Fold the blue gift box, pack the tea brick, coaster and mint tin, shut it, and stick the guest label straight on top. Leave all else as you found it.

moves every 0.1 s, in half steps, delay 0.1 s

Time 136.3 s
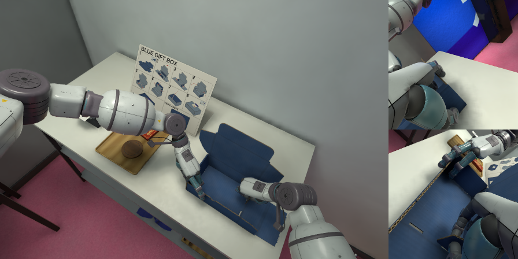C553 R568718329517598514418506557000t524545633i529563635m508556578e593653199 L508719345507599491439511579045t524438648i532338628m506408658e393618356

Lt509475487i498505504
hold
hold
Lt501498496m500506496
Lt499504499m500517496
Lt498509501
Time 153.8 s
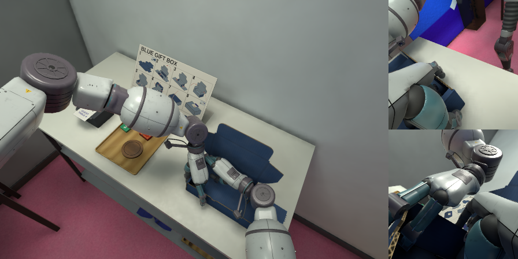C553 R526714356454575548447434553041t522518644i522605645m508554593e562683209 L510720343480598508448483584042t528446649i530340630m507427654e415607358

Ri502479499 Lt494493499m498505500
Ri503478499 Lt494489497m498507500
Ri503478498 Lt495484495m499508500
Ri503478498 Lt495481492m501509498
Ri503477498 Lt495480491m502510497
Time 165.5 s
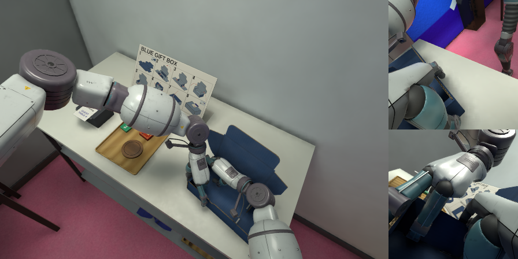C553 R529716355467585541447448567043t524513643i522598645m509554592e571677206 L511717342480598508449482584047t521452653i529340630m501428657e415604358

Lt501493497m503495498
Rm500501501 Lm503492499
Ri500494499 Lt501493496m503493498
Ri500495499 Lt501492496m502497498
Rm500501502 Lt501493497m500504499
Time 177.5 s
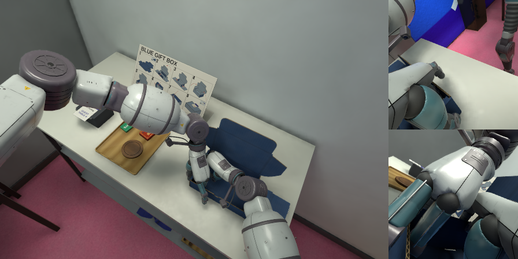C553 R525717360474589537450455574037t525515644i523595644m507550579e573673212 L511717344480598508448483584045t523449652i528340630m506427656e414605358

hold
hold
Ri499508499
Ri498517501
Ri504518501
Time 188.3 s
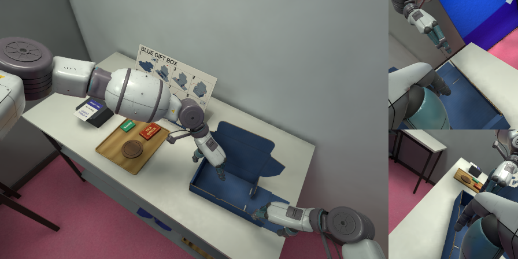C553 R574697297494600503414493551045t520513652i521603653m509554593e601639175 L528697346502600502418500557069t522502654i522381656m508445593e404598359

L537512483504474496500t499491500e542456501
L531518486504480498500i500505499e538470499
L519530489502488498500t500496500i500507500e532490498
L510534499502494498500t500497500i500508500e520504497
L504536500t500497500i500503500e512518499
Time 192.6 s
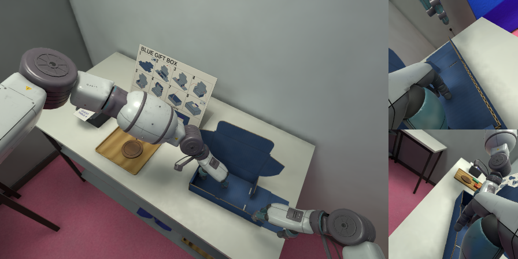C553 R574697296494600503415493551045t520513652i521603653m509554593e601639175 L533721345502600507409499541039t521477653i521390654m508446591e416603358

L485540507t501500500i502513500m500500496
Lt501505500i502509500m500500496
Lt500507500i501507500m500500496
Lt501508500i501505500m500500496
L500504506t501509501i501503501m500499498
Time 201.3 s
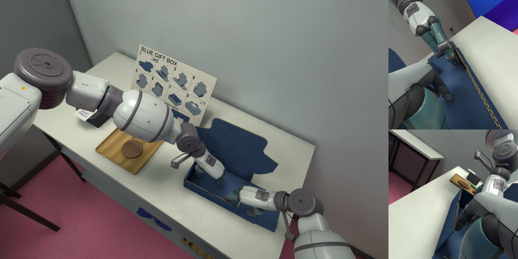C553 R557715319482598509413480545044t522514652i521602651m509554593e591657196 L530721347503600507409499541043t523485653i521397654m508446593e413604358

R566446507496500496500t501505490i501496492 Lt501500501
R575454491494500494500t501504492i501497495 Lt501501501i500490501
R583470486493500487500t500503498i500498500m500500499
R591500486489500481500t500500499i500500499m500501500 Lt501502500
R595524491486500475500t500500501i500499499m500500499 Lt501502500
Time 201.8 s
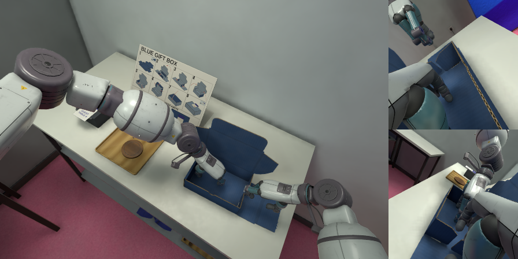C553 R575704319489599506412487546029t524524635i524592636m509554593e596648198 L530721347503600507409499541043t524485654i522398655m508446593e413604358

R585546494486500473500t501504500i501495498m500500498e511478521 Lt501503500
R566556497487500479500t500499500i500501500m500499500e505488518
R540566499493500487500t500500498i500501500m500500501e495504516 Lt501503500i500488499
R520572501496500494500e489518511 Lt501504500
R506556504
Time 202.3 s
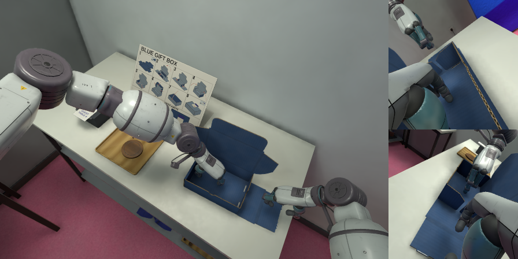C553 R594714316506600496411507546028t524525635i525591636m509554592e597644202 L530721347503600507409500541043t523486653i522398655m508446593e412604358

R502530504
L494542500i500494500
Lt501503501i500495500
Li500496500
L496544500i500497500
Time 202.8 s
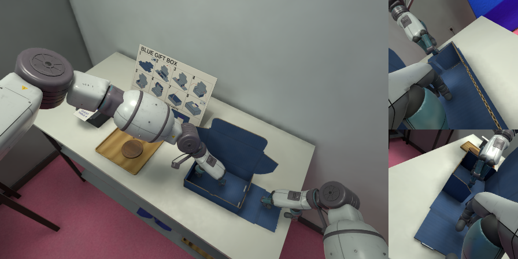C553 R594720316508600496411509546028t524524634i525592636m509554593e596646203 L531721347503600507409499541047t523487653i521393654m508446593e413604358

hold
R502508504 Li500498500
hold
Li500499501
hold
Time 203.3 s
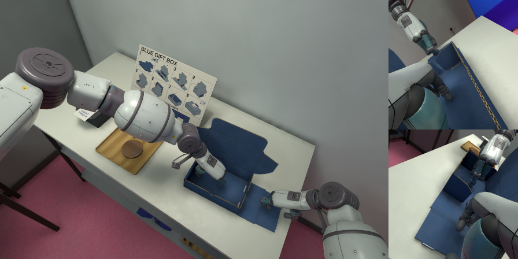C553 R594721316508600496411509546028t524524634i525592636m509554593e596647203 L531721347502600508409499541048t523488653i521394654m508446593e414603358

hold
Li501499500
hold
Li501500500
Lt501501500
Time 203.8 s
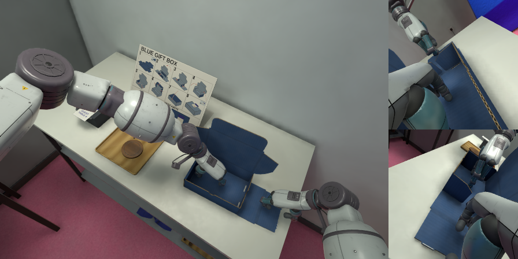C553 R594721316508600496411509546028t524524634i525592636m509554593e596647203 L531721347503600507409499541048t523489654i521395655m508446593e414604358

Li501501501
hold
Ri505492504 Lt501500500
Li501502500
Ri505486495
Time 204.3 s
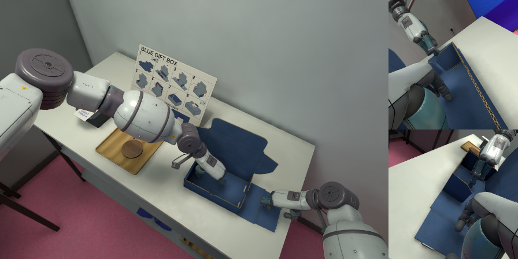C553 R594720316508600496411509546027t524524634i527589638m509554593e596647203 L531721347503600507409500541048t523489653i521395655m508446593e413604358

Ri503486494 Lt500499500
Ri502486493 Li501503500
Ri501487492 L490544501t500498501
Ri500488492 Li501504501
Ri499489491 Lt500498501
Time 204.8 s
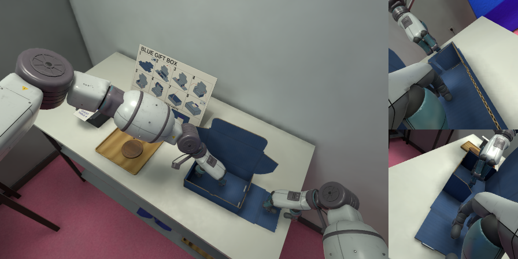C553 R594721316508600496411509546016t524524634i532567628m509554593e596647203 L531721347503600507409500541048t523489653i521394654m508446593e413604358

Ri499490490
Ri499490490 Lt501497501i502505501
Ri499491490 Li502505500
Ri499492489 Li502506500
Ri499493489
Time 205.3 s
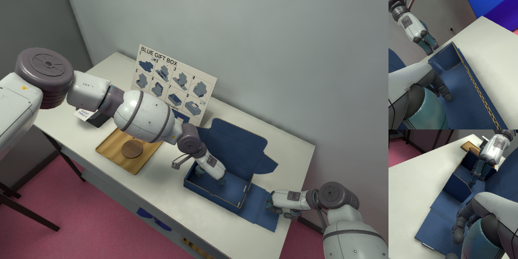C553 R594720316508600496411509546008t524524634i530552614m509554593e596647203 L531721347503600507409500541048t523488654i521395655m508446593e413603358

R504508504i499494489
R506526506i499495489 Lt501496500i502507500
R510540507i499496489
R508534507i500498491
R506516506i500500493
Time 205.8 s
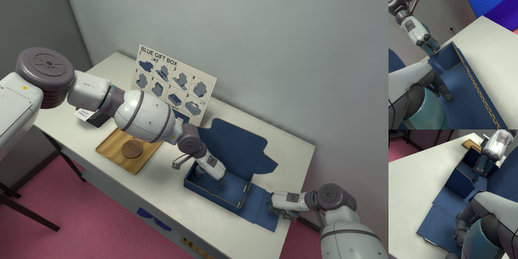C553 R595725316507600496411508546004t524524634i529543596m509554593e595648204 L531721347503600508409499541048t523489653i521395654m508446593e414603358

R502506504 Lt501495500i502508501
hold
Li501509501
Li502509500
R504508504 Lt501494500i502510500
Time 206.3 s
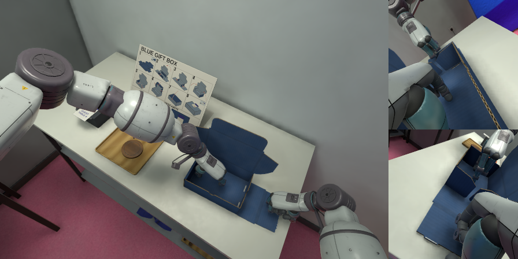C553 R595726316508600496411509546004t524524634i529544591m509554593e595649205 L531721347503600507409500541048t523489653i521395655m508446593e413604358

R504512504
R502516504 Li502510500
R502518504 Li502510500
R502518504 Li502511500
R502504504 Lt500493500
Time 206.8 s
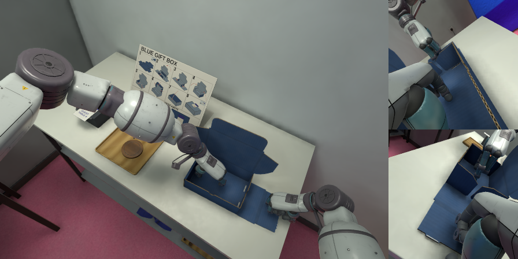C553 R595728316508600496411509546004t524524633i529544591m509554593e594649205 L531721347503600507409500541048t523489653i521395654m508446593e413604358

Lt500492500i502512500
hold
Lt501491501
Li503512500
Li503513500
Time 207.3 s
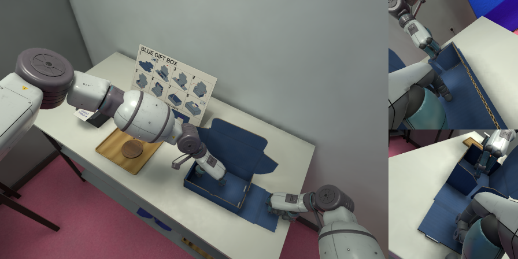C553 R595728316508600496411509546004t524524633i529544591m509554593e594649205 L531721347503600507409500541048t523489653i521395654m508446593e413604358

hold
R498506506 Lt501491500
R493506508 Lt501490500i502514500
R491506509
R491506509
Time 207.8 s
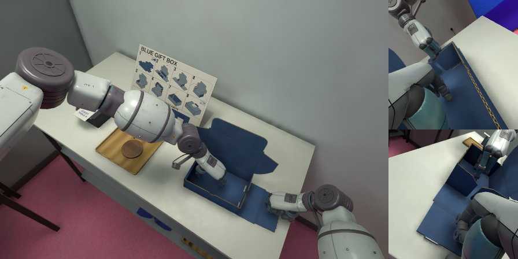C553 R594728317508600496411509546004t524524633i529544591m509554593e594650205 L531721347503600507409499541048t523489654i521395655m508446593e414603358

R491506509
R491506509 Li503515500
R491506509500498500500 Lt501489500
R489506509
R504506504
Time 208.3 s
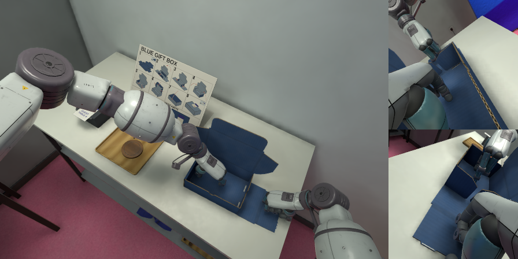C553 R592728318508600496411509545006t524523634i529544591m509554593e593650206 L531721347503600507409500541048t523489654i521396655m508446593e414603358

Li502515500
Lt501488500
hold
Li503515499
Lt502488499
R500506504 Lt502487499
R498506506
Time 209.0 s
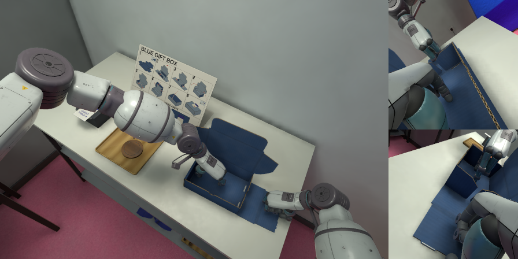C553 R592728318508600496411509545005t524524633i529544591m509554593e593650206 L531721347503600507409500541047t523489653i522398654m508446593e413603358

R493506508
R491506509498502502500
R491504507500502506500 Lt502486500
R496498506505500514500 Li502513500
R500492506511500521500
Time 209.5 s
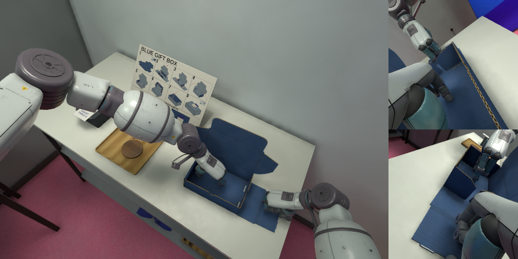C553 R592727318506600496411507546007t523521635i529544591m509554593e593650206 L531721347503600507409500541047t523489653i522398654m508446593e413604358

R502486504516500529500
R502480504518500533500 Lt502485500
R502482504518500535500 Li502512500
R500480506516500533500
R493476508512500527500
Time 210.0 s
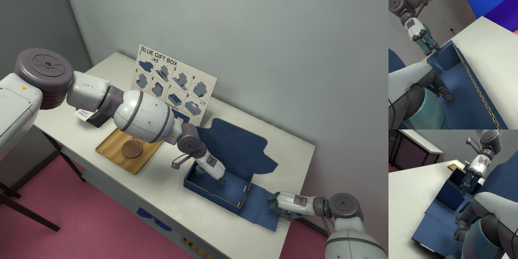C553 R592722318480597511414477545007t524521635i529544591m509554593e591654203 L531721347503600507409500541046t523488653i522398655m508446593e413604358

R489466511509500517500e500500498
R483458515503500508500e506490494 Lt503485499
R479454517e510486495
R475454518 Lt503485499i502512500
R473454518 Li502512500
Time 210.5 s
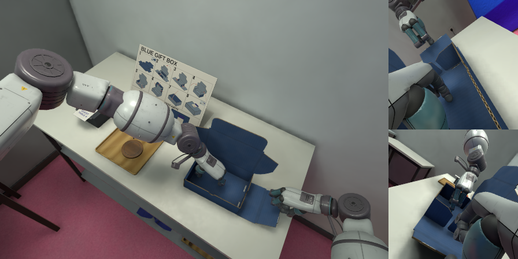C553 R588711320471594515416467544006t524523634i529544590m509554593e592653202 L531721347503600507409500541046t523488653i521397655m508446593e413604358

R471456520
R468458522
R464462524
R462466525
R460470527500498502500 Li502512499
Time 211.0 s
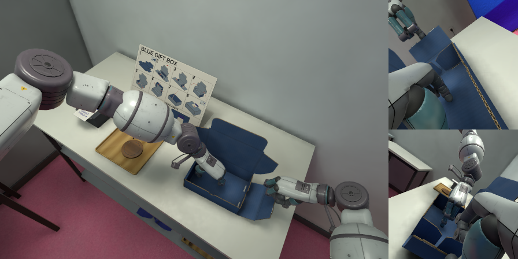C553 R579698324470594516416467544005t524523634i529544590m509554593e593651202 L531721347503600507409500541046t523488653i521397655m508446593e413604358

R458476529
R454486529498500500500e499498516
R452496531e499498516
R452506531498500496500
R452514531496500494500 Li501509500
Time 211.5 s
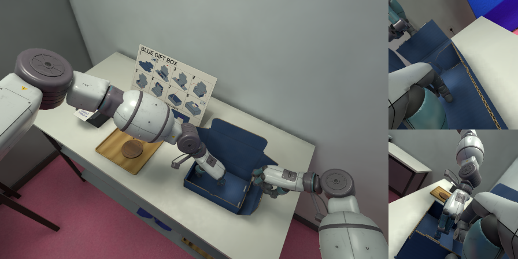C553 R567693330471595515416468544005t524524634i529544590m509554593e593651205 L531721347503600507409500541044t523487653i522400654m508446593e413604358

R452512533496500494500 Lt504486500
R456510529496500496500 Li501507501
R474508520 Li501506501
R495506510 Li501505501
R504506504500500500500
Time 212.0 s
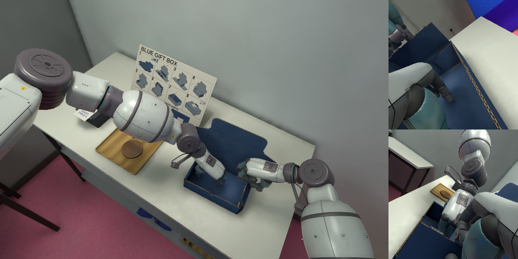C553 R557694336476596512415473544005t524524634i529544590m509554593e591652211 L530721347503600507409500542043t523486653i522400655m508446593e413604358

Lt503488500i500504501
hold
R512508499 Li500503500
R541512487500500502500 Li500501500
R568516473502500504500 Lt504489500
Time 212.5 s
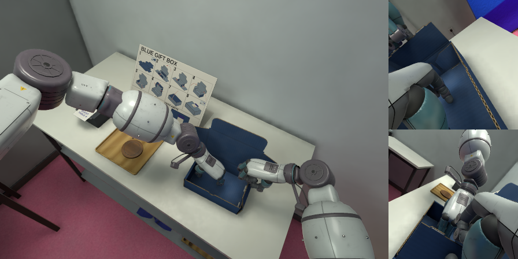C553 R558695335476596513414473544005t524524634i529544591m509554593e591652211 L530721347503600507409500542042t523486654i522400655m508446593e412604358

R581522468502500506500 Lt504490499i500501500
R577530467501500508500e508498471
R574538469502500506500e508498476 Lt504490499i501500500
R572540469e505498480 Li501499500
R570534471496500494500e507492484 Lt503491500i500499500
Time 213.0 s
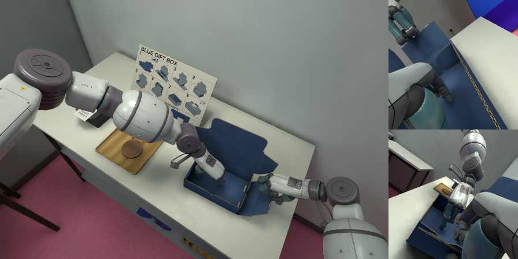C553 R577700325471595515416468543005t524524634i529544590m509554593e593652203 L530721347503600507409500542043t523486653i522399655m508446593e412604358

R568516473493500487500e515478485 Lt503491500i500499500
R556480474491500485500 Lt503492500i500498500
R540458479491500485500
R523468490 Li500497501
Lt503493500
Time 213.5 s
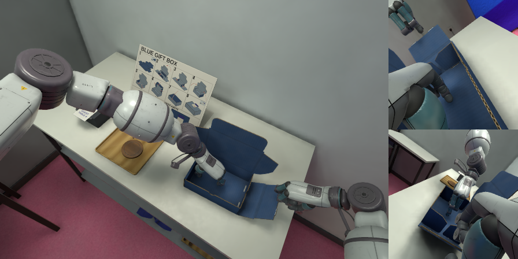C553 R591697317481598510413479545005t524524634i529544590m509554593e597646199 L530721347503600507409500542043t523486653i522399654m508446593e413604358

R504506504498500500500
Li499496501
Lt503494501
Li499495501
hold
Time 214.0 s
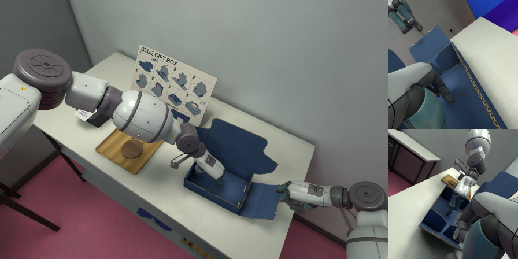C553 R591696317482598509413480545005t524524634i529544590m509554593e598645198 L530721347503600507409500542043t522486653i521399655m508446593e412604358

Rt501499502i501499508 Lt503495500i500494500
Rt501492512i501508539 Li500493500
Rt500479518i500541562 Lt503496500
Rt499469516i497577553 Li500492500
Rt499472507i494574525 Lt503497501
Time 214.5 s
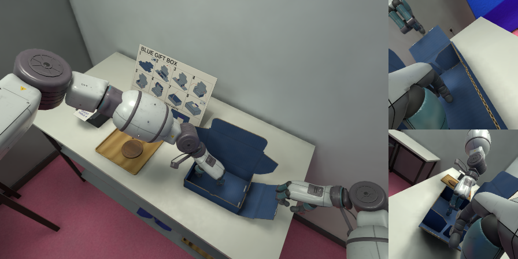C553 R591696317482598509413480545028t525511649i530563643m509554593e598645198 L530721347503600507409500542043t522485653i521399655m508446593e412604358

Rt499482501i494549501
Rt498492499i495519496 Li500491500
Lt502498500i499491500
Li499490500
Ri499500500 Lt502499500
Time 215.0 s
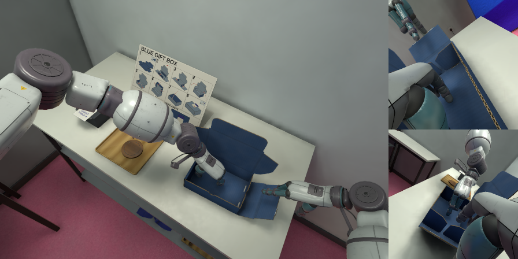C553 R591696317482598509413480545085t522486652i522629653m509554593e598645198 L530721347503600507409500542043t523485654i522399655m508446593e413604358

R512500499t499504501i499496501
R523494492498500500500t499507501i499493501 Lt502500500i499489499
R529488488498500498500t500510501i500490501
R529488486t500510500i500490500 Lt502501500i499488499
R527488486t500511500i500490500
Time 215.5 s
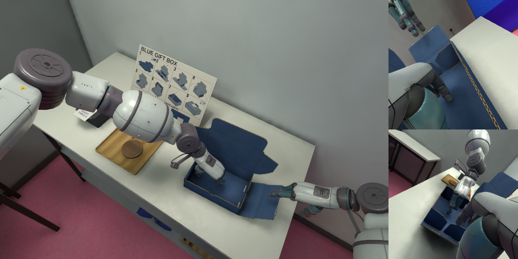C553 R595694315483598509413481545071t521495653i521620654m509554593e599643197 L530721347503600507409500542043t522486653i521399654m508446593e412604358

R527490488498500500500t500511500i500490500 Li499488500
R525496490t500511500i500490500 Lt502501501i499487500
R523502492t500511500i500489500 Lt502502501
R519508493t500511500i500489500
R516510497t500511500i500489500 Lt502502501
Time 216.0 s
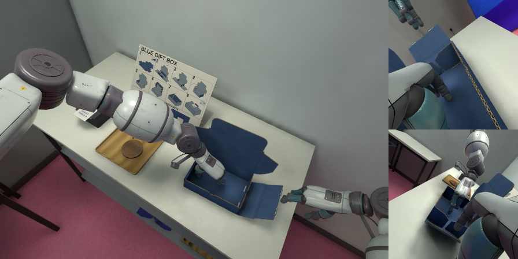C553 R600691310483598508413481545047t521511653i521603654m509554593e600641194 L530721347503600507409500541046t523486653i521395654m508446593e413604358

R512516499500502502500t500510500i500489500 Lt502502501
R510520501t500509500i501490500 Li501497500
R508524503502500504500t500508500i500496500 Li501499501
R508526505t500502500i500497500e498504502 Li501501501
R506528504500500504500t500503500i500498500 Li501502501
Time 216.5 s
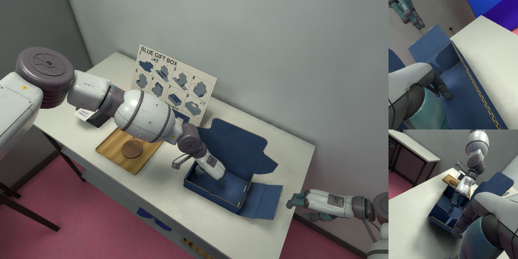C553 R602694309481598510413479545026t521525653i522590654m509554593e600642193 L531721347502600508409499541050t523488653i520390654m508446593e414603358

R506528504500500504500t500503500i500495500 Li501503501
R504530504502500504500t500499500i500501500 Li501505500
R504530504t500501500i500500501 Li502506500
R504528502502500502500i500501500 Li502507500
R504528502502500504500 Li502508500
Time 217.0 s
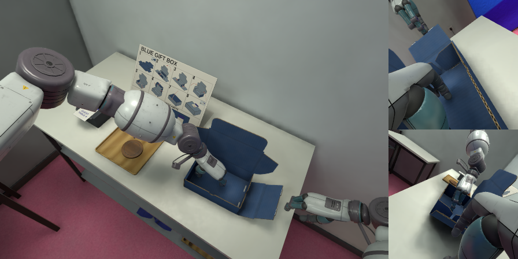C553 R602701309479597511414476545025t521526653i522589655m509554593e598644194 L531721347502600508409499541050t523489653i521391654m508446593e414603358

R504524504 Lt501499500i502509500
Li502509500
Li502510501
Lt500497501i502511501
Li502512501
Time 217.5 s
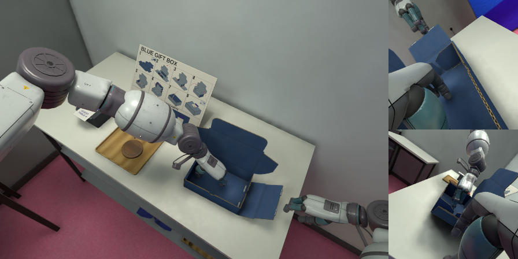C553 R603704309477597512414474545024t521527653i522588655m509554593e597646194 L531721347503600508409499541051t523490653i521392654m508446593e414603358

Lt500496501i502513501
R495504508500500502500 Li503514500
R477502516503500508500 Lt500495500i503515500
R458500527505500512500 Li503515500
R450500532507500515500 Lt500494500i503515500
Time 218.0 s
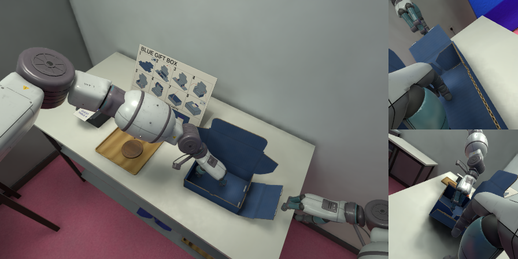C553 R599703310474596514415471544024t521527653i522588655m509554593e597647195 L531721346503600508409499541050t523490654i521394654m508446593e414603358

R452498533507500515500e489518509 Lt500493500
R452498533507500515500e489516509 Li502515500
R447500534505500512500e487518511 Lt500493500i502515500
R447496534505500512500e487518511 Lt500492500
R452488533503500510500
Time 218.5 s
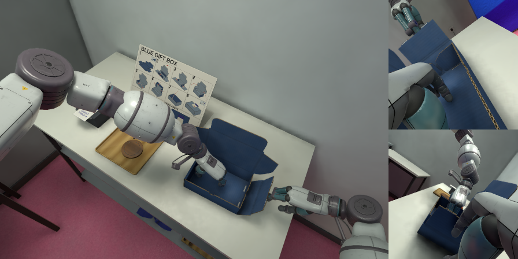C553 R585701318463591519419458542023t521527653i522588654m509554593e594652197 L531721346503600507409500541048t522490653i522398655m508446593e413604358

R450492530503500508500
R450496530503500508500 Lt501492501
R450504530503500508500 Li501508500
R450508532 Lt502491501i501507500
R450518532 Lt502491500i501506500
